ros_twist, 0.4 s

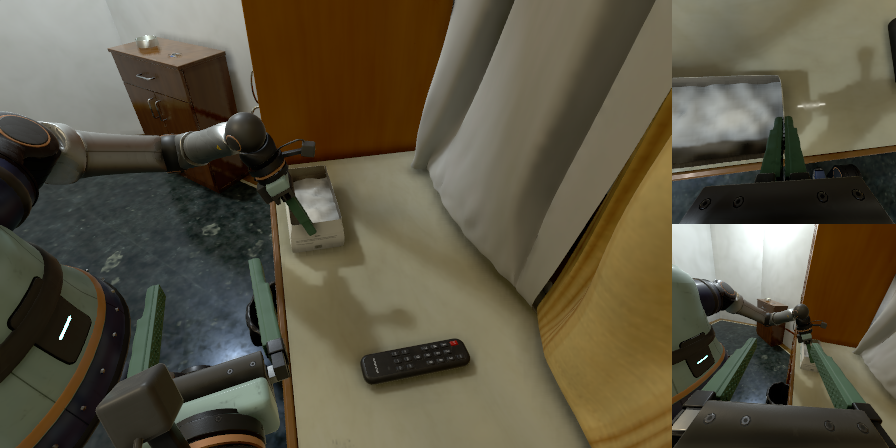R 361 -86 288, -12 99 -8, 99 13 4, 80. L 481 229 64, 40 -14 -90, 0 -99 15, 2. Camera 444 -310 541, 13 74 -66, 98 -18 -2

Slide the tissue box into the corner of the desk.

right_twist: {linear: {x: 0.000, y: 0.000, z: 0.000}, angular: {x: 0.00, y: 0.00, z: 0.00}}
right_gripper: {position: 0.080}
left_twist: {linear: {x: 0.072, y: 0.049, z: 0.000}, angular: {x: 0.00, y: 0.00, z: 0.00}}
left_gripper: {position: 0.000}
